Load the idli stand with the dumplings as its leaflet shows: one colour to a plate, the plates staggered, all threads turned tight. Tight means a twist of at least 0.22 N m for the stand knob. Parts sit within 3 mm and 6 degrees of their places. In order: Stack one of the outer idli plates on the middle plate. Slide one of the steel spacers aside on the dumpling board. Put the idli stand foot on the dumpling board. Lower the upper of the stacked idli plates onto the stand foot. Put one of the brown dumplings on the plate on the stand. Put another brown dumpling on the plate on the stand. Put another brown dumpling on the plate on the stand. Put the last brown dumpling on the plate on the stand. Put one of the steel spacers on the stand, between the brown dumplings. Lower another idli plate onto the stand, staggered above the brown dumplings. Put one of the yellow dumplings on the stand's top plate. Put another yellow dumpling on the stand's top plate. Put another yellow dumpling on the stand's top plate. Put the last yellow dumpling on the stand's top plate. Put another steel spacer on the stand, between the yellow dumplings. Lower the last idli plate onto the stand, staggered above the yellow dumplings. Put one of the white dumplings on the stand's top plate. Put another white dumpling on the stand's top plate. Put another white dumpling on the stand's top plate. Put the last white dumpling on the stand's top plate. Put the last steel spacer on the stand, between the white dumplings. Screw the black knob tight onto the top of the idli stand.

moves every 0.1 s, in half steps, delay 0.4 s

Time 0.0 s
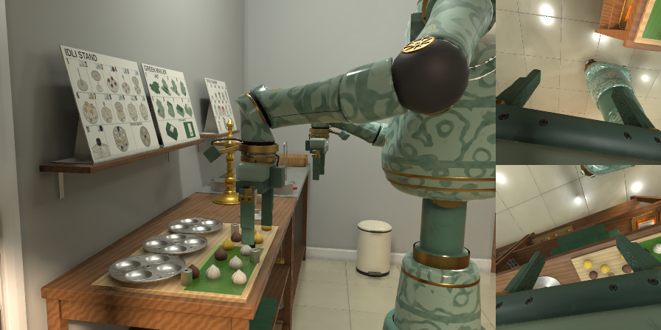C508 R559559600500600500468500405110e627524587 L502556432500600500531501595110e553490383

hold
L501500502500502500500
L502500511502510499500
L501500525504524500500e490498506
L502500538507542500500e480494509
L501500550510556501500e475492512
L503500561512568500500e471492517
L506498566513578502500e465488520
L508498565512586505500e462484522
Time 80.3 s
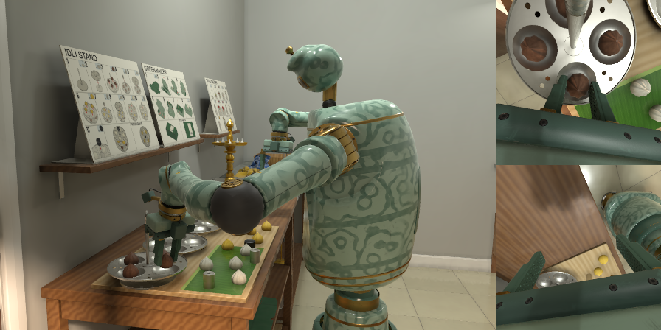C508 R528567665492599485588500453110e605514670 L447596499482597519575500567034e493543426

L502494500
L502470500
L502444506
L518440537504498504500
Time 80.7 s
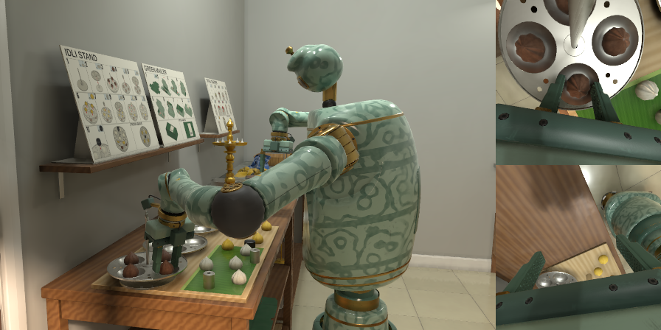C508 R528567665492599485588500453110e605514670 L447599499483597519575500567041e493544426

L537454570508496507500
L550476589511494509500
L554492597511494509500
L554500599508496507500
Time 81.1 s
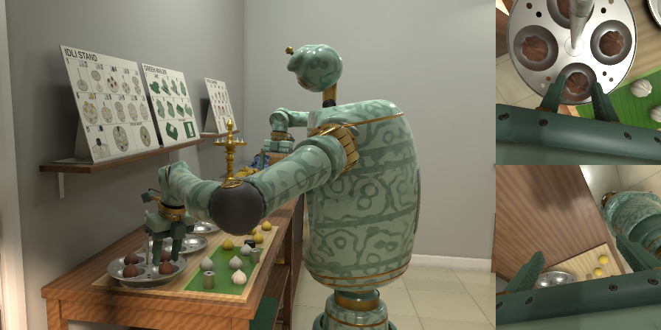C508 R528567665492599485588500453110e604514670 L447591500482596520574500567041e491541426

L555502601508496507500
L555502601508496507500
L552500599511496509500
L550500599511496509500
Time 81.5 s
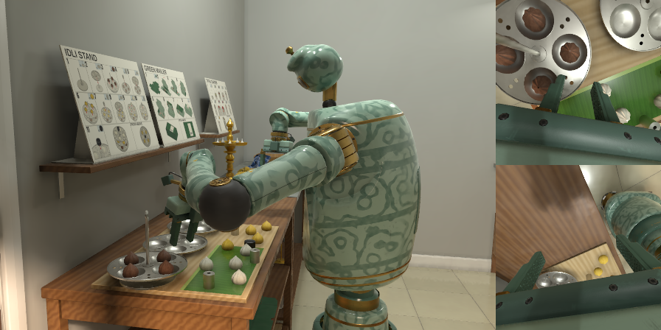C508 R528567665492599485588500453110e604514670 L458587519475593525572500570041e483545436

L549500601508496507500
L545502603508496507500e478524620
L543502605509496509500e488524619
L539502606509494509500
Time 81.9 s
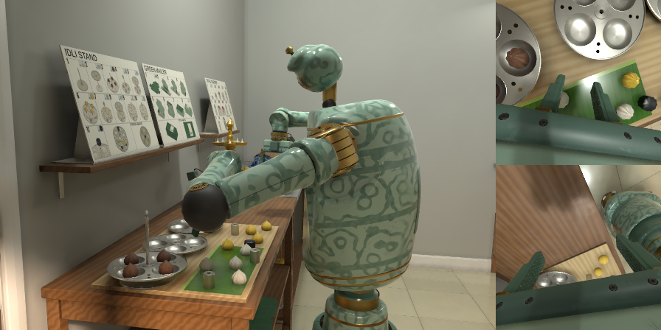C508 R528567665492599485588500453110e604514670 L469588540468590530569500572041e474550456

L537500606509494509500
L535500606509496509500
L533502606509496509500
L531502606508496507500
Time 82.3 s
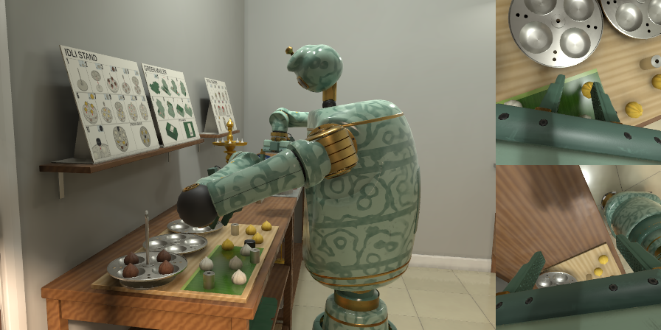C508 R528567665492599485588500453110e604514670 L478589562462586534567500574041e471554482

L531506602508496507500
L523520579508498507500
L515532551506498508500
L505526522
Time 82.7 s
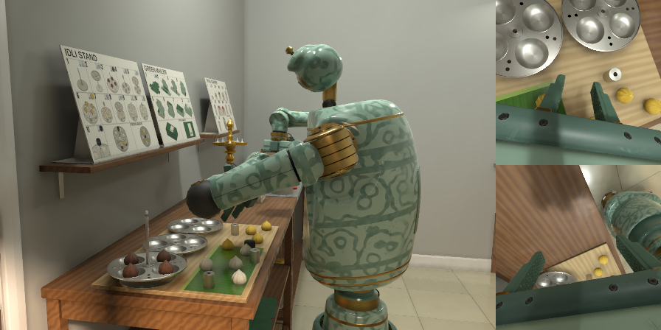C508 R528567665492599485588500453110e604514670 L485589585454581537564501577041e475555506

hold
L498502498502500500500
hold
hold
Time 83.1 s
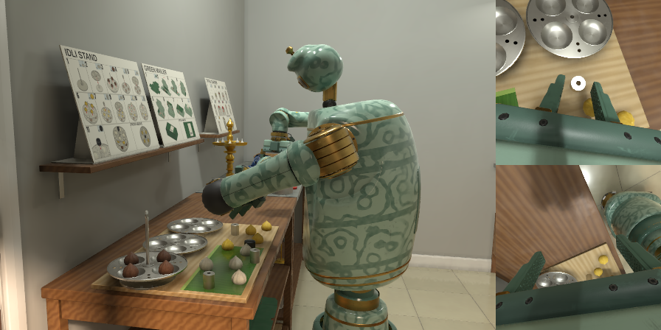C508 R528567665492599485588500453110e604514670 L489594600449577539562501579041e481558517

hold
hold
hold
L500500498
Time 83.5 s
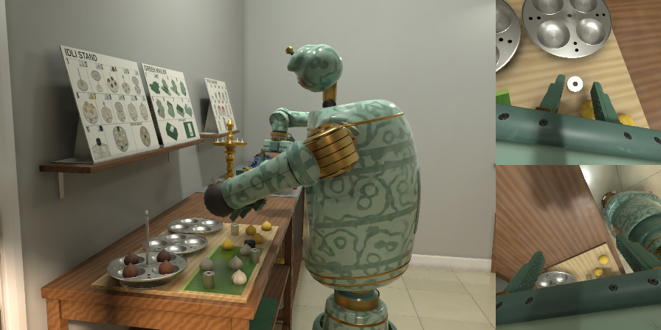C508 R528567665492599485588500453110e605514670 L489594600449576540562500579041e481559516

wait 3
L492520505
L483540509500500500496
L484546507
L494540502
L502524498
L502508498
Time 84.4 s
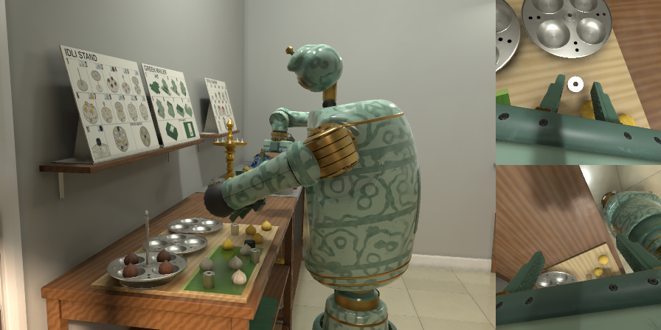C508 R528567665492599485588500453110e605514670 L488597601449577540562500579041e482560515

hold
L500498500500500500463
hold
hold
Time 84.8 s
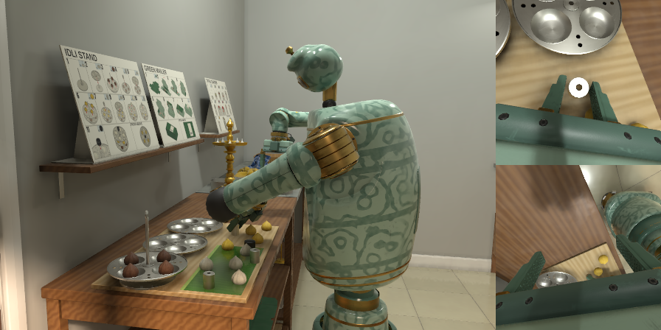C508 R528567665492599485588500453110e605514670 L486604601449577540562500579037e483562515

hold
L500494500
L500472500
L498444494
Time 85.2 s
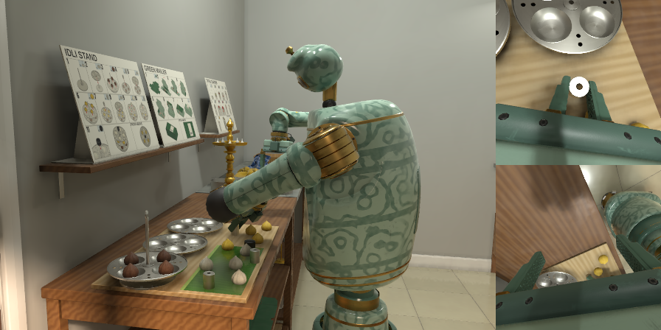C508 R528567665492599485588500453110e605514670 L486604601449577540562500579025e483562515

L488428475500504500500e473468482
L475428453e461462458
L462440432500504500500
L453452419500504500500
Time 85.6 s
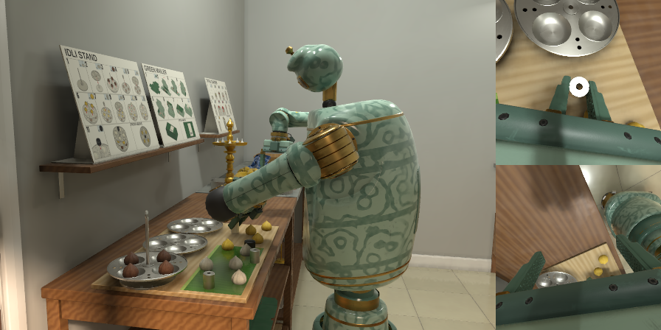C508 R528567665492599485588500453110e604514670 L486598601449576540562500579025e482561515

L450460413498504500500
L450464411498504500500
L450466411
L450468411500504500500
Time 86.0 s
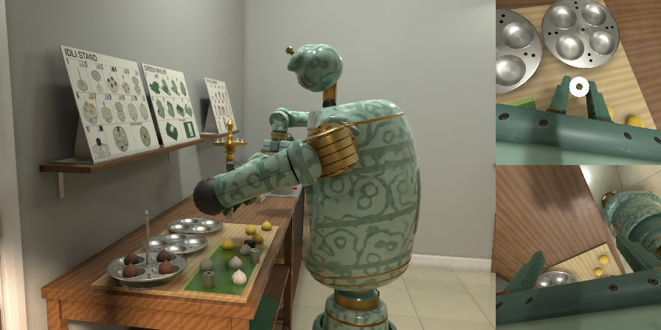C508 R528567665492599485588500453110e605514670 L479585588451576542565499576025e473554502

L450466411500504500500
L450466409500504500500
L448466411498504500500
L448466411498504500500
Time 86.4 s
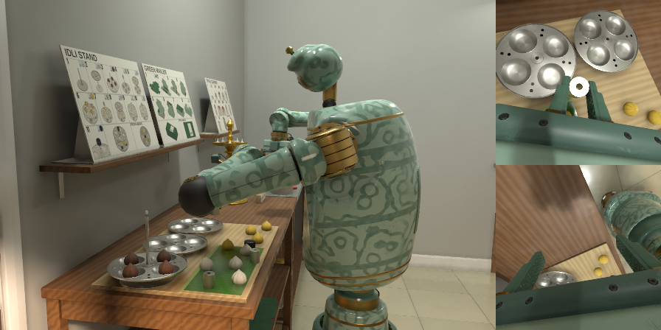C508 R528567665492598485588500453110e605514670 L469578570452576543567500574025e469550480

L450466411500504500500
L452466411500504500500
L452466411500504500500
L450466413500504500500
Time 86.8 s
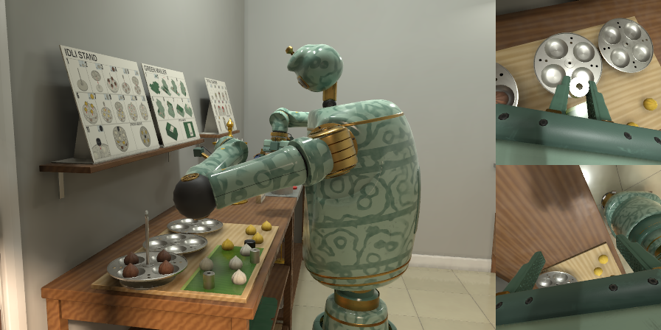C508 R528567665492599485588500453110e605514670 L460571553454577545569500572025e471546463

L450466413500504500500
L450464411
L452464411500504500500
L452468415500504500500
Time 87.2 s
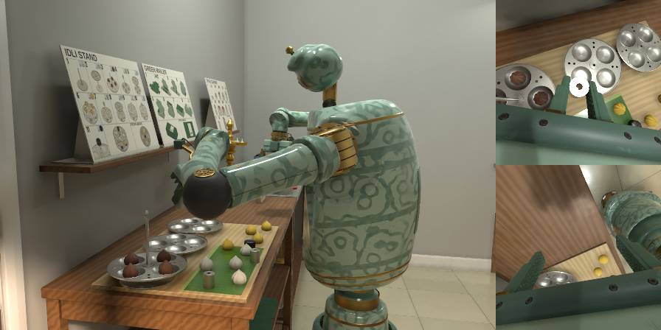C508 R528567665492599485588500453110e605514670 L448563532455576546572500570025e481539437

L459482428500504500500
L471496448
L486502471
L495500490
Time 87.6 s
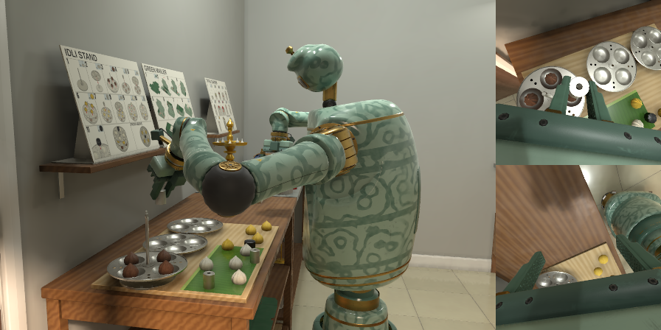C508 R528567665492599485588500453110e605514670 L438556514457576548574500567025e491534425

hold
hold
hold
hold
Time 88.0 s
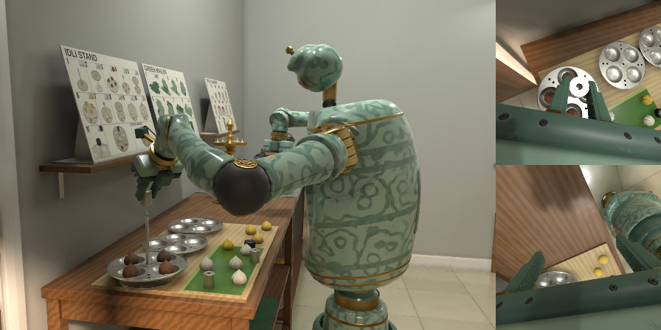C508 R528567665492599485588500453110e605514670 L434556507457576548574500567025e495533422

hold
L502500502
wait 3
L500506500
L500512500
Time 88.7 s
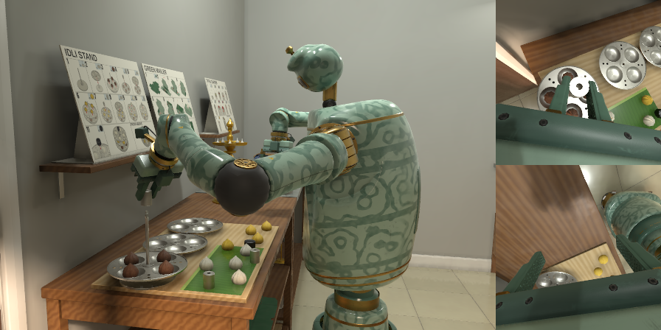C508 R528567665492599485588500453110e604514670 L434556507457576548574500567025e495533422

L500516498
L500516498
L502516500
L502514500
hold
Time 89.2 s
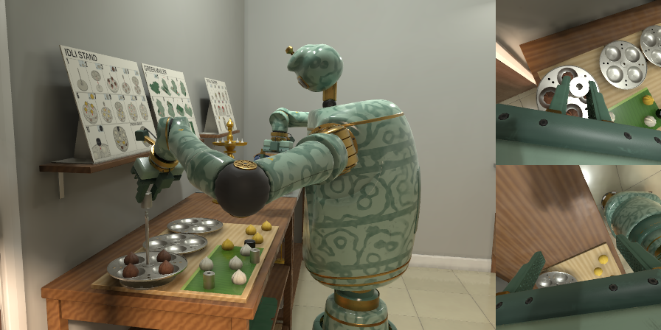C508 R528567665492599485588500453110e604514670 L434558507457577548574500567025e495534422

L500502500
hold
hold
L500506498
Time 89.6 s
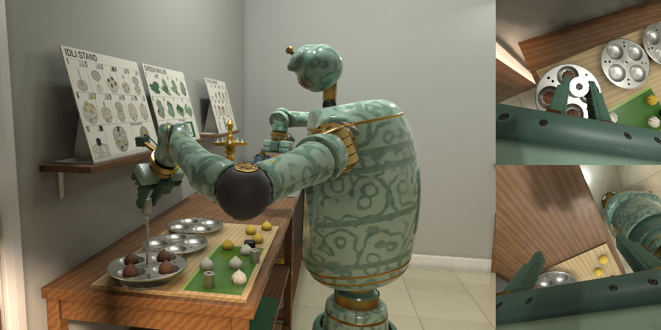C508 R528567665492599485588500453110e605514670 L434561507457576548574500567025e496535421

L502514498
L502518500
L502516500
L500508500
L500502500
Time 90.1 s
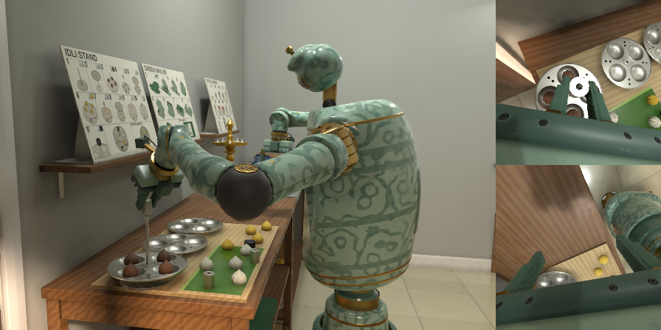C508 R528567665492599485588500453110e605514670 L434563507457576548574500567025e496536421

hold
hold
R481506479502498502500 L502524500
R459512459502496502500 L502550500
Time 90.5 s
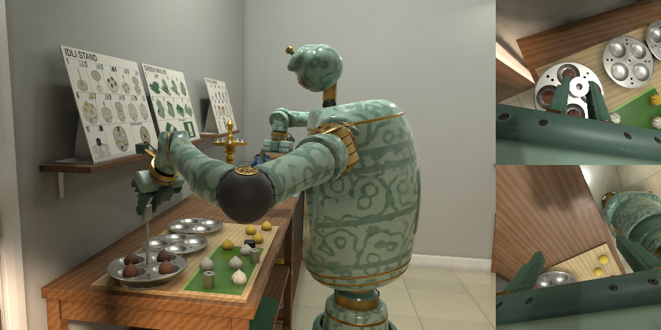C508 R528567665492599485588500453110e605514670 L434565507457576548574500567025e496536421

R442518440502494502500 L500564498
R431522430500494504500 L500566498
R427522424500494504500 L502566500
R427522424502492504500 L502564500
R427522422502492504500 L500560500
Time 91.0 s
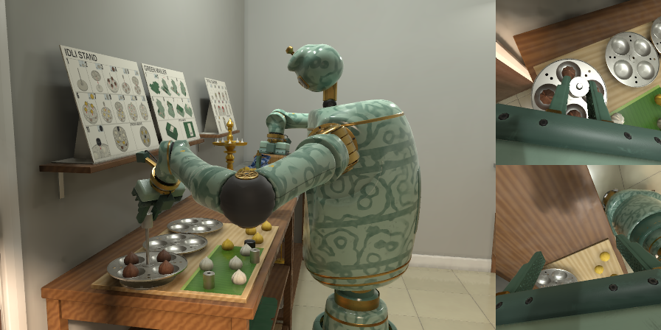C508 R520569658491599486589501455110e597517673 L434574507457577548574500567025e497539421

R427522422502492504500 L500554500
R427522422500492504500 L502542500
R427524424500492506500e391534489 L502530500500500500515
R427524424500494506500 L502516500
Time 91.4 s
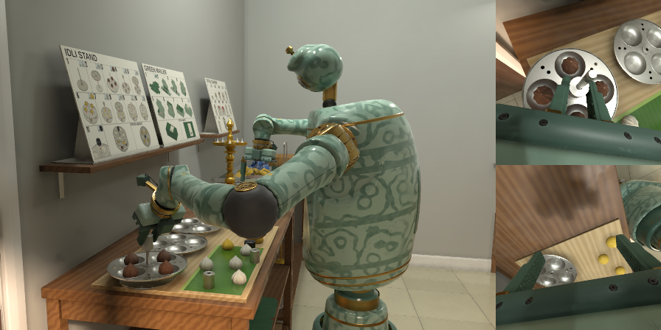C508 R505574642490599487592504460110e577525679 L434587507457577548575500567025e499544421

R427522424502494506500 L502502498
R427522424502492504500 L509482489
R427522424502492504500 L519466479
R427522424500492506500 L526452468
